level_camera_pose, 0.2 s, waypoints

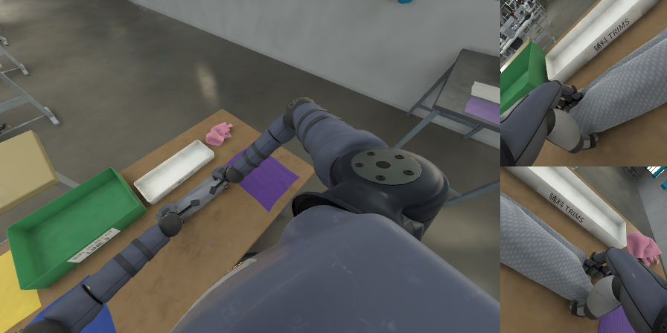R -143 736 399, -2 100 1, -71 -2 71, 56, tips 15 13 125, 21 82 126, 4 85 125, -13 85 122, -27 86 109. L -321 736 231, -2 100 2, 71 2 -71, 53, tips 15 -15 124, 21 -82 126, 4 -84 125, -13 -83 121, -27 -85 109. Base. Head -40 56. Camera 751, 0 83 56, 100 0 0
R464684350498600501429498571056t500500500i500500500m500500500r500500500l500500500 L420684308498600502571502429053t500500500i500500500m500500500r500500500l500500500 B500500500 E500500

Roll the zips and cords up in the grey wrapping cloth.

R464685350498600501429498571062t500494500i500503500l500502500 L420684308498600502571502429046t500497500i500502500m500503500r500504501l500504500
